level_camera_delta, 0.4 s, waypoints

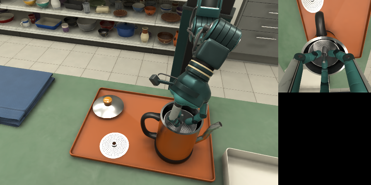R 134 447 344, -1 100 -1, 73 2 69, 22, tips 0 -19 152, 17 10 153, -16 10 153. Camera 605, 2 71 71, 100 -3 0

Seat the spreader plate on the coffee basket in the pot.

R472442498501501499506t500497500i502501500m497502500
